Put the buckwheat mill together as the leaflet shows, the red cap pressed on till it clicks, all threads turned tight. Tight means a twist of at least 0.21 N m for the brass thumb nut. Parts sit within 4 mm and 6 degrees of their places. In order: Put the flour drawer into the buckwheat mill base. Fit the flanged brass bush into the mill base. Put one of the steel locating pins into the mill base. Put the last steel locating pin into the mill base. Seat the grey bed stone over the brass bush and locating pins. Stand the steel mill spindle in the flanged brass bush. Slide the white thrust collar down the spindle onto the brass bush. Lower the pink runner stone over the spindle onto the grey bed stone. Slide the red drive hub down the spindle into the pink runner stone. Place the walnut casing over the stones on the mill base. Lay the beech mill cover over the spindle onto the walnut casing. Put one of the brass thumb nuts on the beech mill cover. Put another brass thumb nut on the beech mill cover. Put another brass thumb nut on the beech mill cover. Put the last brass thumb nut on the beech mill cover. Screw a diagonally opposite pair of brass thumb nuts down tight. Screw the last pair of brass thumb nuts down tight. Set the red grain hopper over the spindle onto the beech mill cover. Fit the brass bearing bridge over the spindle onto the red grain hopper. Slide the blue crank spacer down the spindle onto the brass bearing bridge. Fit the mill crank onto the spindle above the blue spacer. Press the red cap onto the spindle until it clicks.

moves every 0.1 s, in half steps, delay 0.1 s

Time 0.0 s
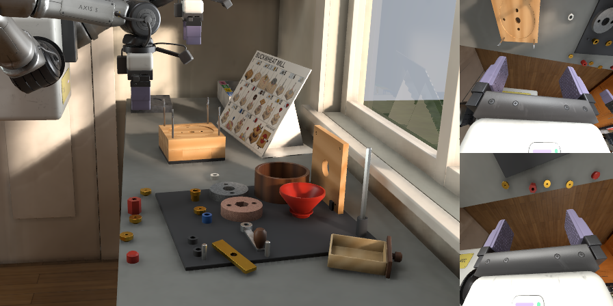C517 R451574578500600500516500401094e379516541 L472553678500600500516500401094e443521753

hold
R500494500 L500494500
R500482500e500482500 L500480500e500482500
R500464500e500464500 L500464500e500464500
R500452500e500454500 L502452499e500454500
R500448500e498454501 L500450500e499452498
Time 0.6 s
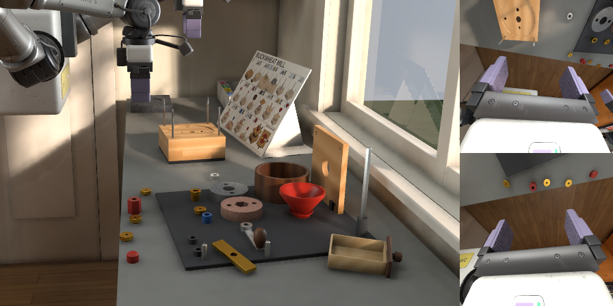C517 R451568578500600500516500401094e379509541 L472546678500600500516500401094e443514752

R500452500e498454501 L500452500e499454498
R500460500e500458500 L500460500e500458500
R500474500e504464498 L500474500e503466503
hold
hold
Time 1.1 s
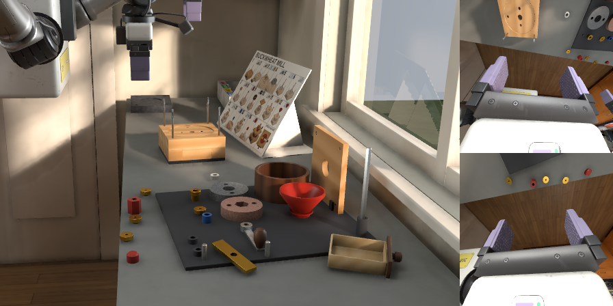C517 R451559578500600500516500401094e379500541 L472537678500600500516500401094e443505752

hold
hold
hold
R500502480500504500500 L483502492
R497508458500506500500 L464504483
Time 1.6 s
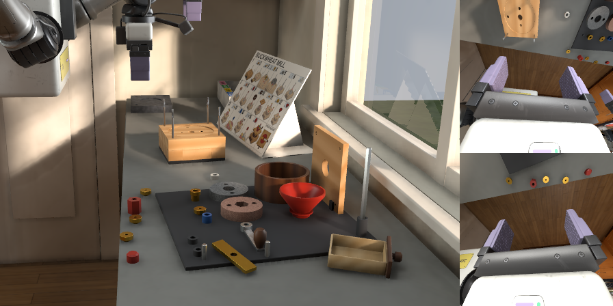C517 R451559576500600500515500401094e378500541 L471537677500600500516500401094e443505753

R495522434501510502500 L443508470
R494536417503514501500 L429510464
R493548409503516501500 L419510459
R492552407501516502500 L416510458e493482475
R494554408501516502500 L424510461e492480473
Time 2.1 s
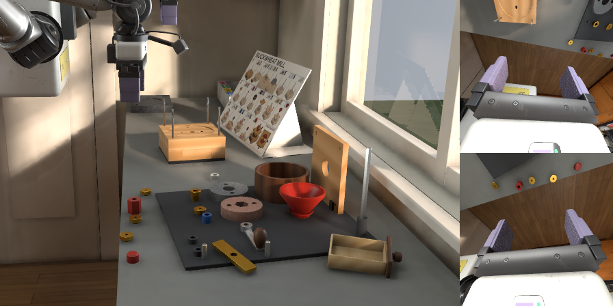C517 R449569555499600502503502400094e372504539 L452540668500600500516500401094e442502749

R494556408500516500500 L432510465
R494556408500514500500 L443508470
R494556407501514502500 L450506476
R494556407501516502500 L464504483
R494556408502516499500 L477502488
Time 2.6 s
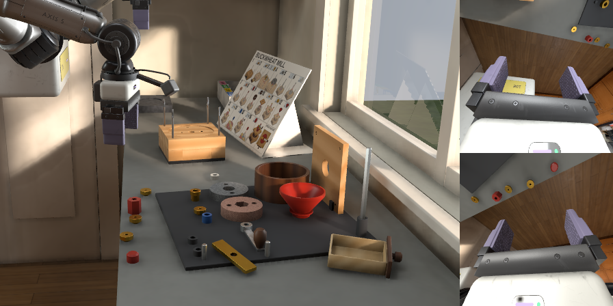C517 R447584531498600504489504401094e372510536 L438542661500600500516500401094e441499742

R495556410502516499500 L489502494
R495556410500516500500
R494556408501516502500 L500500500
R494556408501514502500
R494558408500514500500
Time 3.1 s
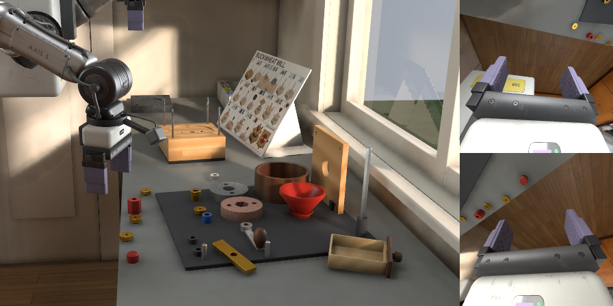C517 R446599507498600507475506403094e377520532 L436542660500600500516500401094e440498742

R495558410500516500500
R496558417502514499500
R496554423502512499500
R498548435500512500500
R498542451498510501500
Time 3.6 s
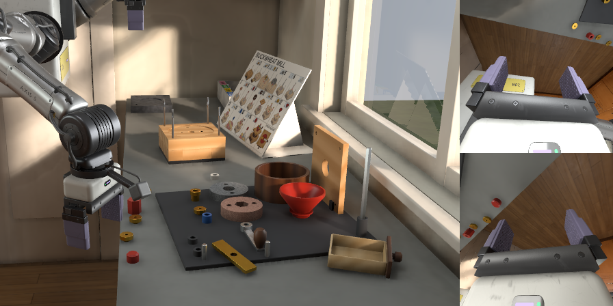C517 R444613486499600509463508407094e386534529 L436542660500600500516500401094e440498742

R499534468
R500526480500502500500
R500514489500502500500
hold
hold
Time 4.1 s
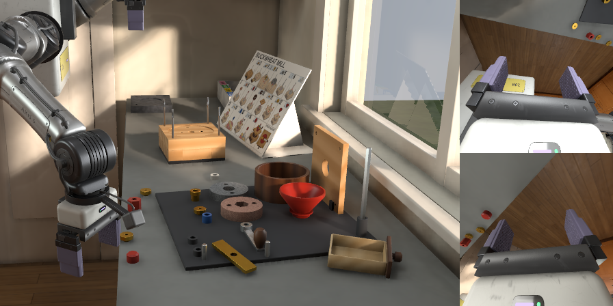C517 R444619481499600509461508408094e390539529 L436542660500600500516500401094e440498742

hold
B502500501
B509500502
R503500501 B518500505
B528500508
B538500510
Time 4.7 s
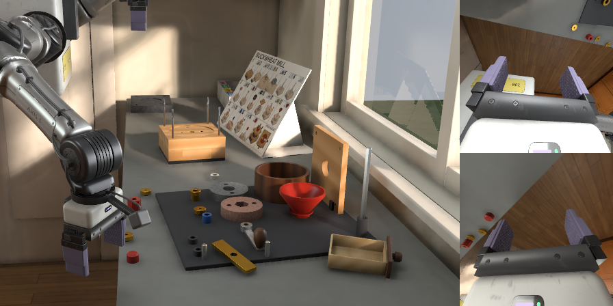C517 R450619483499600508462507408094e399539530 L441542661500600500517500401094e446498744

B546499512
B553499514
B559498516
B564497517
B568497519
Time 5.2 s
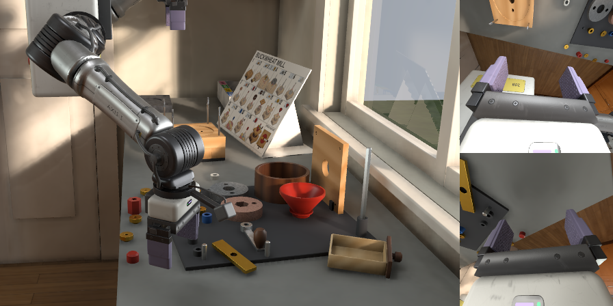C517 R487619492498600508466507406094e435539537 L468542670500600500522500402094e471498752

B570496519
B570494519
B570493519
B568492519
B565492518
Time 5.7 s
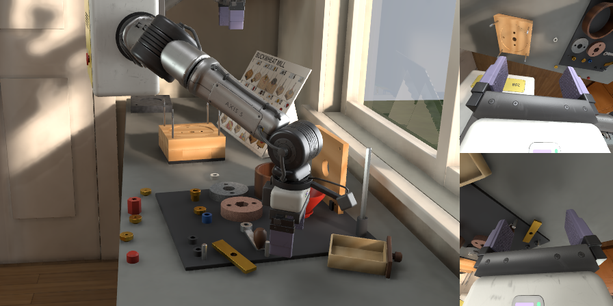C517 R537618505498600508473507404094e482539546 L506542681500600500528500404094e503498763

B560492516
B553492515
B546492513
B538493511
B530495508
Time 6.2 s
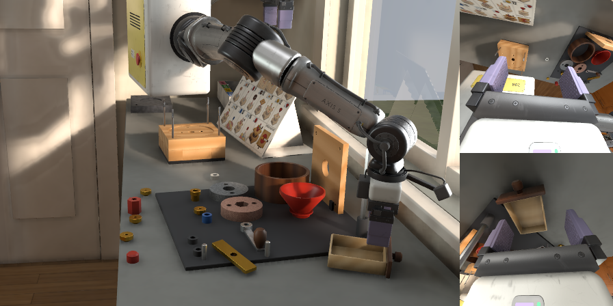C517 R576618516497600508478507403094e517539553 L536542690500600500534500406094e526498771

B521496506
B511498503
hold
hold
hold
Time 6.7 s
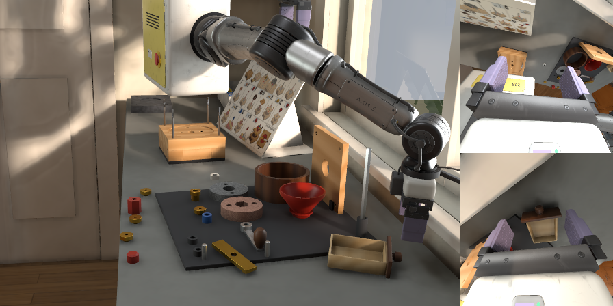C517 R586618519497600508480507402094e524539555 L543542692500600500535500406094e531498773

hold
hold
hold
hold
hold
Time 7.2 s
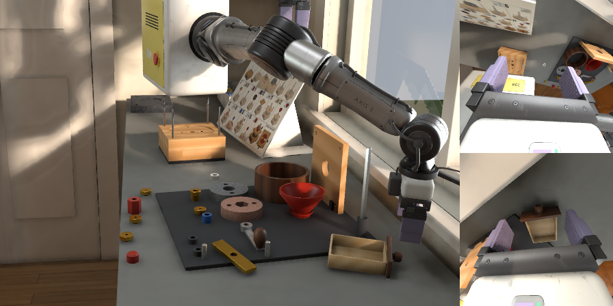C517 R586619519497600508480507402094e524539555 L543542692500600500535500406094e531498773

R497518499500500500460
R496538500501500502460
R495554502501500502460
R497560503501500502460
R496558502500500500461
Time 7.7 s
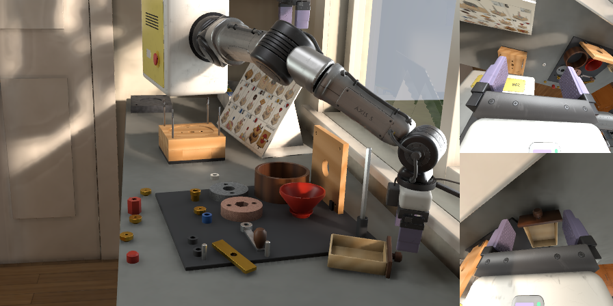C517 R585625519496600509480508402082e526543555 L543542692500600500535500406094e531498773

R497552503
R497540503
R499528503
R500514500
hold
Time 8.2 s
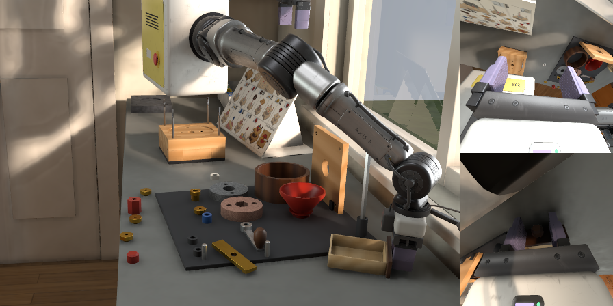C517 R585638520496600509480508402043e530549557 L543542692500600500535500406094e531498773

hold
R500500500500500500460
R500500500500500500460
R500500500500500500460
hold
R500500500500500500462
hold
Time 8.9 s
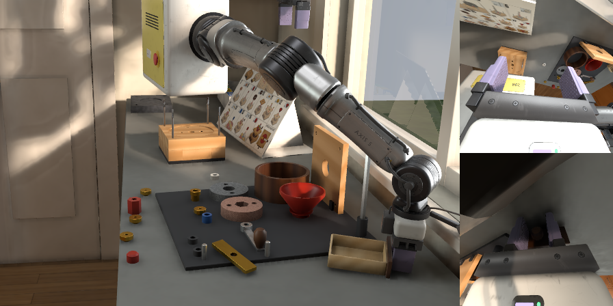C517 R585638520496600509480508402029e530549557 L543542692500600500535500406094e531498773

hold
hold
hold
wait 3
R500480500
R497458499
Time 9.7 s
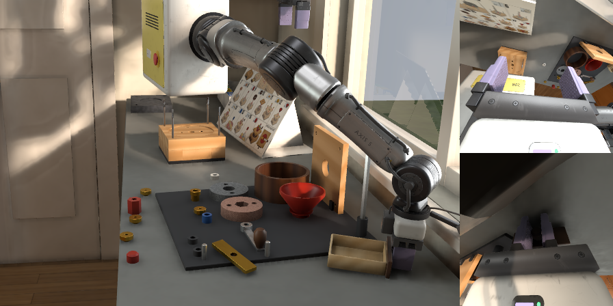C517 R585637520496600509480508402019e529549556 L543542692500600500535500406094e531498773

R485434496
R473422494
R469418494
R470422496
R472434497
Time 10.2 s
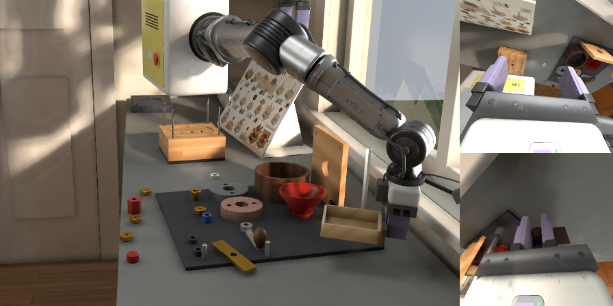C517 R579618519497600508480507402019e519533554 L543542692500600500535500406094e531498773

R479446496
R486462498
R491472500
R494486501
hold
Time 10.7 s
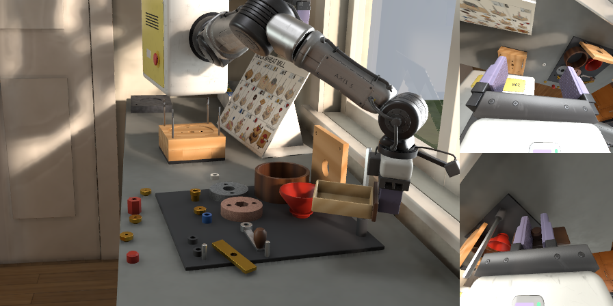C517 R575608518497600509480508402019e514527554 L543542692500600500535500406094e531498773

hold
hold
B497500500
B490502500
B480504500
B469506500
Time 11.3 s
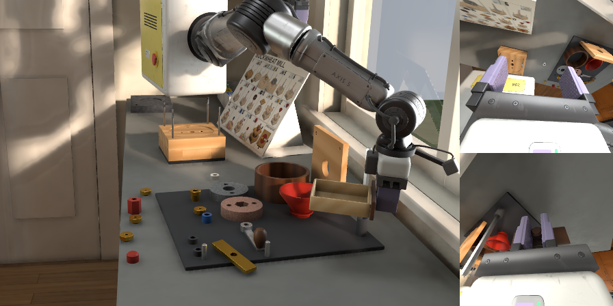C517 R572608518497600509480508402019e510527554 L539542692500600500535500406094e527498773

B460508500
B451510501
B444512501
B438513501
B435513500
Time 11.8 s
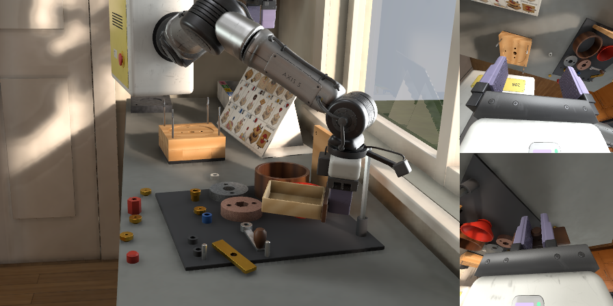C517 R545608514496600509480508402019e484527549 L512542688500600500535500406094e500498768

B432514500
B432514501
B434513501
B437513501
B442512500
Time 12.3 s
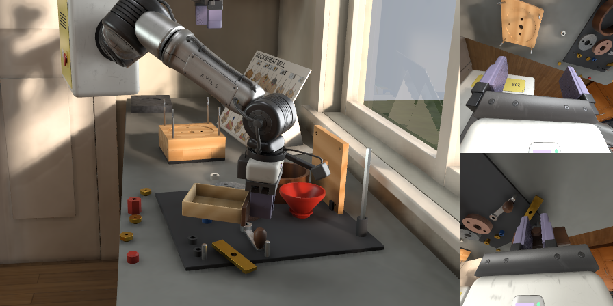C517 R509608508496600509480508402019e449527544 L476542682500600500536500407094e464498763

B448511500
B456509500
B465507501
B475505501
B486503500
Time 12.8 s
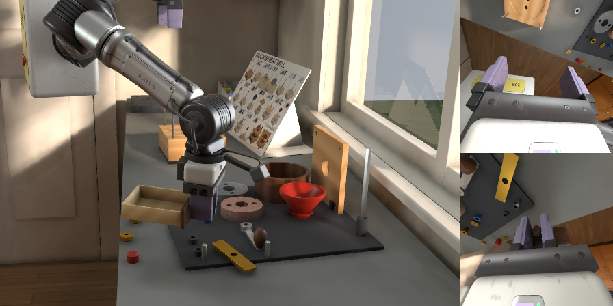C517 R487608504496600509480508402019e427527540 L454542678500600500536500407094e442498759

hold
hold
hold
hold
hold
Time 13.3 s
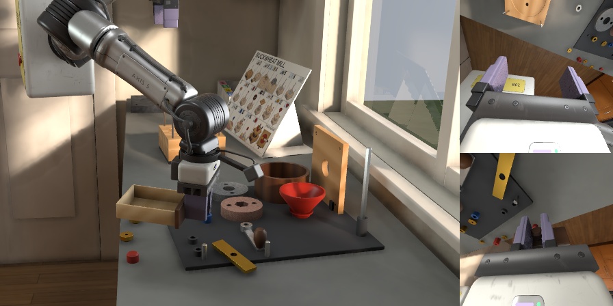C517 R487608504497600509480508402019e426527540 L454542678500600500536500407094e441498759

hold
hold
R503496523500494500500 L512510503501508497500
R504492549500488500500 L526522508501516497500
R506488578500482500500 L541534513502524495500
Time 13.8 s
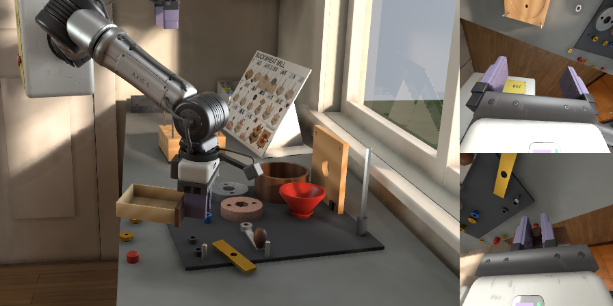C517 R487608509496600508484507402019e425524540 L456544679501600500530500405094e442500760

R508484597500478500500 L552540514501532493500
R508482606500474500500 L557546516501536493500
R507482610500472500500 L560548517500538491500
R508482612500472500500 L560548517500536491500
R506482613500474500500 L559546515500536491500
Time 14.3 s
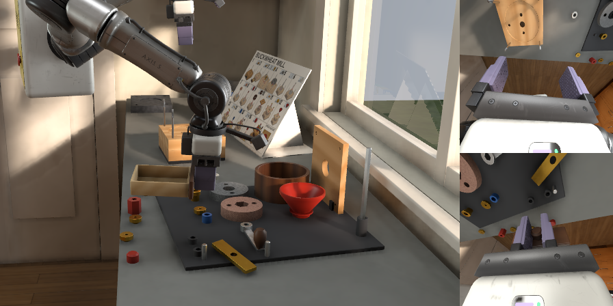C517 R489603536495600506508506400019e421516542 L471556683508600500499500400094e447512762

R504482612500474500500 L559546515500538491500
R501484611500472500500 L559548515498538490500e508534514
R501486611500472500500 L557548516498536490500e508536514
R500486614500472500500 L557548516498536490500
R500486614500474500500 L559546515497536493500
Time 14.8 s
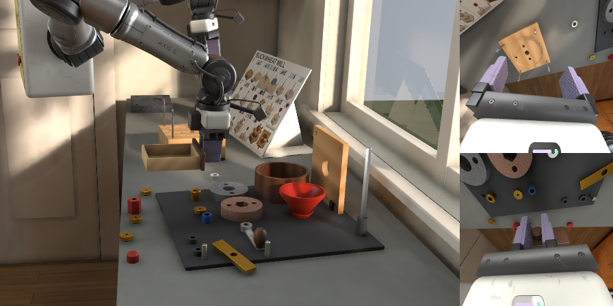C517 R490599566495600504532505405019e423514543 L486569687515599495465500406094e450523766

R499484612500474500500 L559546515497536493500
R498486610502474499500 L559548515496538491500
R497486611502472499500 L557548514494538492500
R493488612500472500500 L557548514494536492500
R492488611500474500500 L556546517494536492500
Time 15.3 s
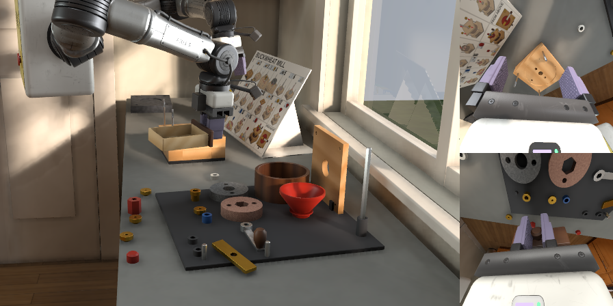C517 R489595596495600502554505416019e433523543 L502581691518597485436500423094e452536768

R492490602500476500500 L548542525492532492500
R493490593500478500500 L538536531492528492500e494534522
R491492589500480500500 L529534542490526491500e488532536
R491492594502478499500e580666552 L521532558486526489500
R490492601502476499500e590632576 L511530578484522488500
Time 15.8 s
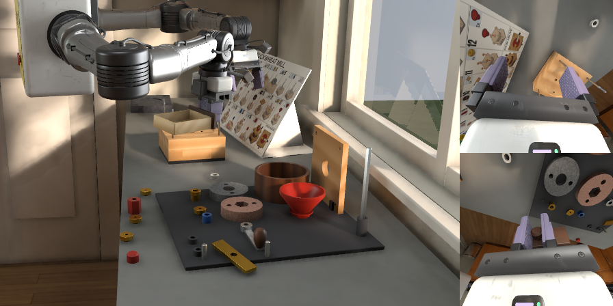C517 R487592621495600502570505429019e452559549 L512591701519594471418500443094e450546776

R487492609499474498500e599588590 L496524594481516487500
R486488611499474498500e599544596 L483512599478510486500
R484490612500474500500e594516598 L470506601477504488500
R481490611500474500500e588496599 L465502599478500490500
R479492612500474500500e581480600 L463500599480498489500
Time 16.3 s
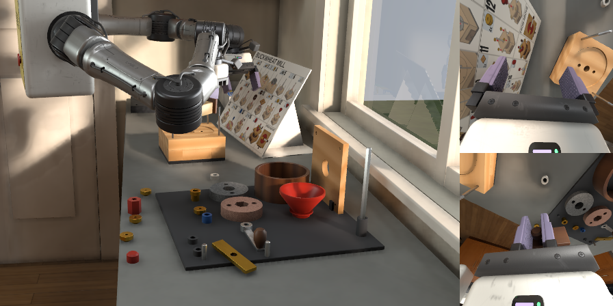C517 R483590650496600500585503447019e477571574 L507595726527584453413500450094e433557802

R479492610500474500500e574468603 L463500599479498487500
R479492610502474499500e565460602 L463500599479498487500
R476492609502474499500e558448601 L462500598480498489500
R476492609502476499500e550438607 L463498595483498490500
R476492609500476500500e540448611 L468500586483498490500
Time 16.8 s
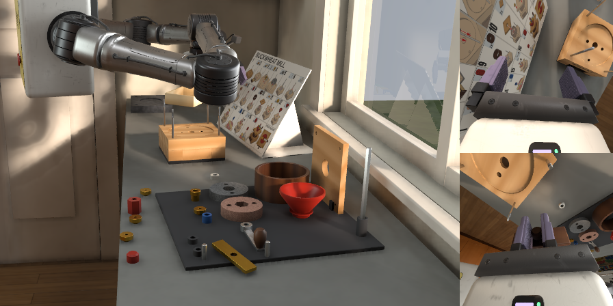C517 R477588679498600499595502469019e494559602 L497594753536571439414500449094e409564820

R474492610501476502500e529454616 L473498573485500491500
R472494609503476501500e520462614 L478500558489500494500
R471494607502474499500 L485500541491500495500
R469494608502474499500 L490500526
R467494609502476499500 L495498513
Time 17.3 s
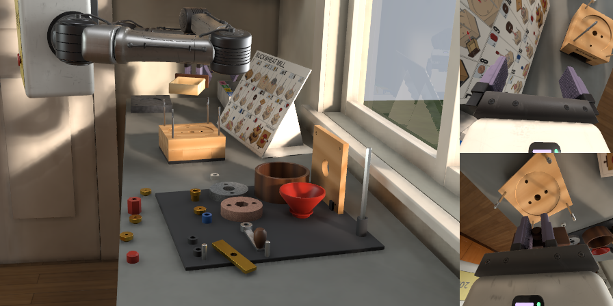C517 R470586708498600499600501492019e499551633 L492594767540563433414500449094e396567825

R467494609502476499500 L498500505499498498500
R464496608502476499500
R464500606502476499500 L499502498500500500500
R464508606503476501500
R464522601503478501500
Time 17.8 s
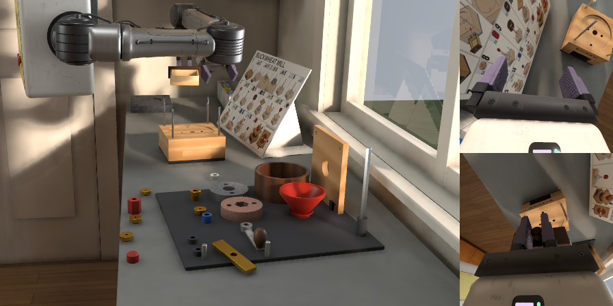C517 R460586737499600499599501514019e493550663 L492594767541562433414500448094e396567825

R468548591502480499500
R472572576502484499500 L500500500
R480592553503488501500e472548541
R488604532503492501500e479554522
R495608513e484568507
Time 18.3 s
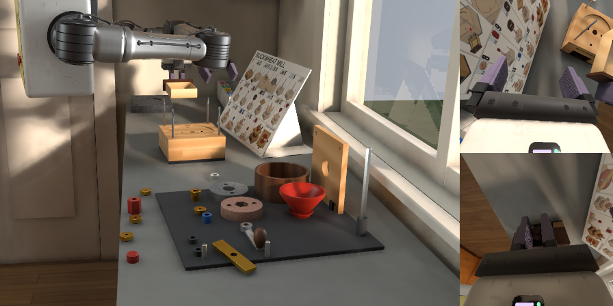C517 R454605754500600500596500527019e484560678 L492594767541562433414500448094e396567825

R497606503e486572498
R499594498
R500578496500500500500
R503568497
R503560497
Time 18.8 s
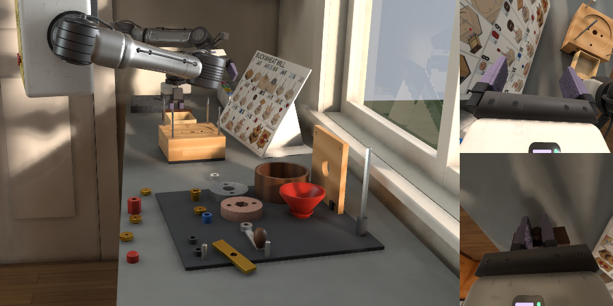C517 R453628754500600500596500528019e481574678 L492594767541562433414500448094e396567825

R500544496
R499530498
R500514500
hold
hold
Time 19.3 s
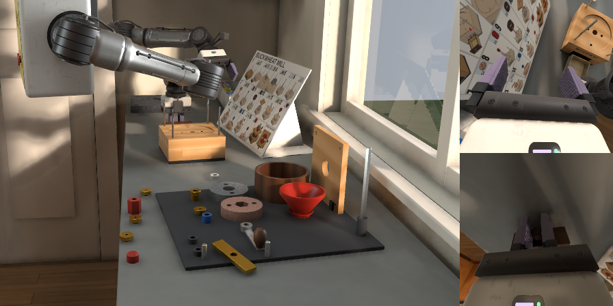C517 R453636754500600500596500528019e480578677 L492594767541562433414500448094e396567825

R502500495
R504502489499498498500
R505502487
R505500487
R505498487
R503498488
